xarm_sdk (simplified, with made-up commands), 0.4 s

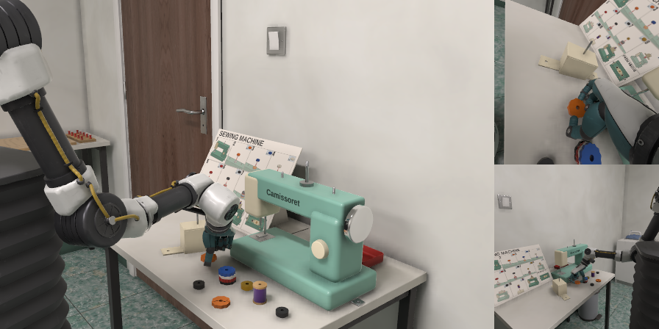R 486 -229 22, -6 12 -99, 88 47 0, 22, tips 17 21 107, 17 72 107, 7 44 63, -10 41 57, -22 41 51. Base. Camera -429 -879 559, 84 49 -24, 51 -86 1
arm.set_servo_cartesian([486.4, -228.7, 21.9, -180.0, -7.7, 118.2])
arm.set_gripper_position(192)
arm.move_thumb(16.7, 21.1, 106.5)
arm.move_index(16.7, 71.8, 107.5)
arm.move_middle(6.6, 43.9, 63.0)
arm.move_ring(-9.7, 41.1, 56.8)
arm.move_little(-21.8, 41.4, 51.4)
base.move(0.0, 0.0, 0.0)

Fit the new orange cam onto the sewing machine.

arm.set_servo_cartesian([493.9, -269.9, 96.4, -180.0, -8.2, 110.4])
arm.set_gripper_position(60)
arm.move_thumb(17.2, 28.8, 104.3)
arm.move_index(17.7, 64.0, 105.2)
arm.move_middle(6.3, 44.7, 62.3)
arm.move_ring(-10.6, 43.6, 55.4)
arm.move_little(-21.4, 41.3, 51.2)
base.move(-0.1, 0.2, 0.0)
